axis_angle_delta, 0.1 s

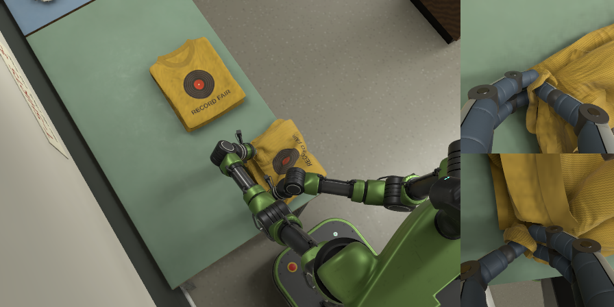R 394 105 828, 6 -9 -99, -6 -99 9, 0, tips 0 -17 143, 12 -1 144, -12 0 145. L 612 89 828, 18 -19 -97, -48 -88 8, 0, tips 0 5 144, 12 -7 147, -12 -10 145. Base. Camera 162 461 2715, 24 -16 -96, -59 -81 -1

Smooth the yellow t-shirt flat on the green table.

right position: -0.1 -0.1 -0.6; rotation: -0.81 0.58 0.04 0.1; gripper: 0.1; thumb: 0.0 1.7 -0.7; index: 0.0 -1.3 -0.7; middle: 0.0 -1.4 -0.7
left position: 0.0 0.0 -0.5; rotation: 0.19 0.83 -0.52 0.1; thumb: 0.0 -2.2 -1.2; index: 0.0 2.1 -1.1; middle: 0.0 1.4 -0.6
